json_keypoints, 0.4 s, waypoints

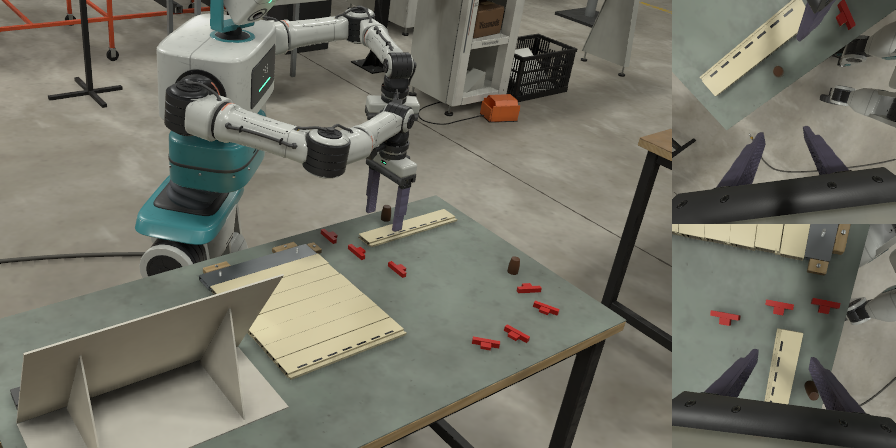R 463 -20 66, -1 -1 -100, -73 68 0, 90. L 431 189 127, -3 10 -99, -95 -32 0, 68. Base. Camera 580 -1685 1006, -12 85 -50, 98 18 8
{"right": {"points": [464.3, -19.7, 185.7, 503.6, -57.8, 65.6, 423.2, 16.8, 65.7]}, "left": {"points": [434.7, 177.4, 246.2, 389.3, 175.2, 126.9, 472.2, 203.2, 126.9]}, "base": [0.0, 0.0, 0.000]}

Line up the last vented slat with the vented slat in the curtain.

{"right": {"points": [465.8, -12.3, 180.5, 504.3, -51.0, 60.4, 426.8, 26.5, 60.6]}, "left": {"points": [434.7, 176.9, 246.3, 389.2, 174.6, 127.0, 472.1, 202.7, 126.9]}, "base": [0.0, -0.1, 0.000]}
